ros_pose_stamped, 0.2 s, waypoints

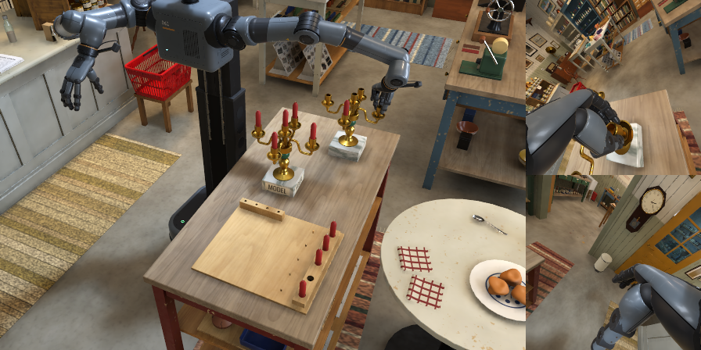R 606 -25 424, 0 0 -100, 100 0 0, 96, tips 17 -13 122, 29 106 123, 6 107 125, -18 107 121. L -112 760 240, 7 -4 -100, 80 60 3, 19, tips 17 -28 123, 25 -62 125, 6 -63 125, -14 -43 56. Base. Camera 1508 1141 1205, -68 -38 -63, -49 87 0
right_pose: {position: {x: 0.6060, y: -0.0251, z: 0.4237}, orientation: {x: 0.707, y: 0.707, z: 0.000, w: 0.000}}
right_gripper: {position: 0.0960}
right_thumb: {thumb_x: 0.0169, thumb_y: -0.0127, thumb_z: 0.1219}
right_index: {index_x: 0.0291, index_y: 0.1060, index_z: 0.1235}
right_middle: {middle_x: 0.0056, middle_y: 0.1070, middle_z: 0.1246}
right_ring: {ring_x: -0.0180, ring_y: 0.1068, ring_z: 0.1211}
left_pose: {position: {x: -0.1118, y: 0.7597, z: 0.2401}, orientation: {x: 0.445, y: 0.895, z: -0.005, w: 0.039}}
left_gripper: {position: 0.0188}
left_thumb: {thumb_x: 0.0172, thumb_y: -0.0275, thumb_z: 0.1232}
left_index: {index_x: 0.0249, index_y: -0.0625, index_z: 0.1248}
left_middle: {middle_x: 0.0056, middle_y: -0.0633, middle_z: 0.1249}
left_ring: {ring_x: -0.0136, ring_y: -0.0431, ring_z: 0.0565}
base: {forward: 0.0000, left: 0.0000, turn_left: 0.000}

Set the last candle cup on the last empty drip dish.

right_pose: {position: {x: 0.6062, y: -0.0255, z: 0.4236}, orientation: {x: 0.707, y: 0.707, z: 0.000, w: 0.000}}
right_thumb: {thumb_x: 0.0168, thumb_y: -0.0127, thumb_z: 0.1219}
left_pose: {position: {x: -0.1105, y: 0.7589, z: 0.2408}, orientation: {x: 0.561, y: 0.827, z: -0.009, w: 0.044}}
left_gripper: {position: 0.0047}
left_thumb: {thumb_x: 0.0172, thumb_y: -0.0335, thumb_z: 0.1222}
left_index: {index_x: 0.0249, index_y: -0.0595, index_z: 0.1238}
left_middle: {middle_x: 0.0056, middle_y: -0.0593, middle_z: 0.1239}
left_ring: {ring_x: -0.0135, ring_y: -0.0433, ring_z: 0.0565}
base: {forward: -0.0001, left: 0.0000, turn_left: 0.000}
